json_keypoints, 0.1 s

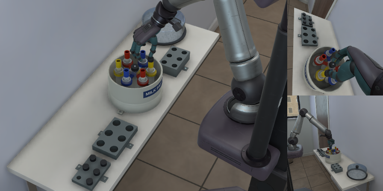R 500 -38 210, 0 0 -100, 51 86 0, 29, tips 15 25 124, 24 69 125, 6 69 125, -10 40 63, -21 39 58. Base. Camera -320 1060 1365, 43 -56 -71, -80 -60 0
{"arm": {"points": [500.3, -37.9, 329.6, 487.9, -59.1, 209.7, 512.7, -17.3, 209.6], "thumb": [15.0, 25.1, 124.1], "index": [23.5, 68.7, 125.2], "middle": [6.5, 68.7, 125.0], "ring": [-9.8, 39.7, 63.3], "little": [-21.1, 39.4, 58.2]}, "base": [0.0, 0.0, 0.000]}

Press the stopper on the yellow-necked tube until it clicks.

{"arm": {"points": [499.4, -36.4, 304.4, 487.0, -57.6, 184.4, 512.0, -15.5, 184.4], "thumb": [15.2, 25.2, 124.1], "index": [23.4, 68.6, 125.2], "middle": [6.5, 68.9, 125.1], "ring": [-9.8, 39.6, 65.3], "little": [-21.2, 39.6, 59.1]}, "base": [0.0, 0.2, 0.000]}
